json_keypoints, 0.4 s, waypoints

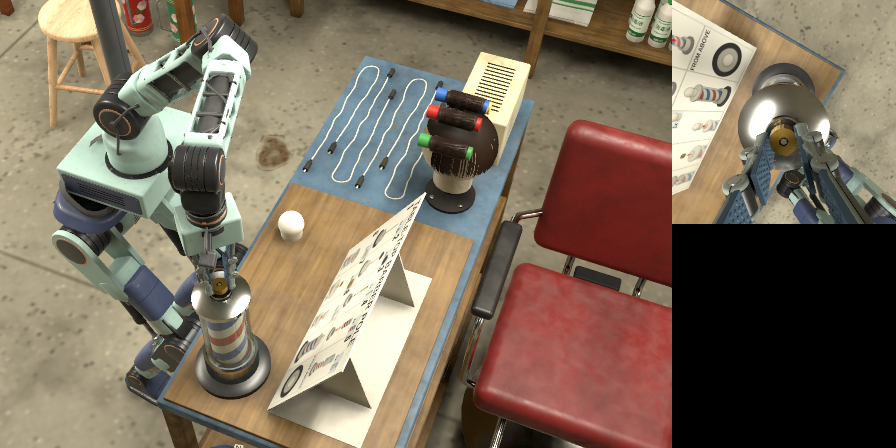R 422 -338 305, 0 0 -100, -73 -69 0, 25. Base. Camera 900 -1014 1446, -23 59 -77, 93 38 1
{"arm": {"points": [422.1, -338.4, 424.8, 438.0, -322.7, 304.8, 405.4, -353.5, 304.9]}, "base": [0.0, 0.0, 0.000]}

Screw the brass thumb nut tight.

{"arm": {"points": [422.9, -338.9, 423.8, 441.2, -317.7, 303.8, 403.9, -359.6, 303.9]}, "base": [-0.1, 0.0, 0.000]}
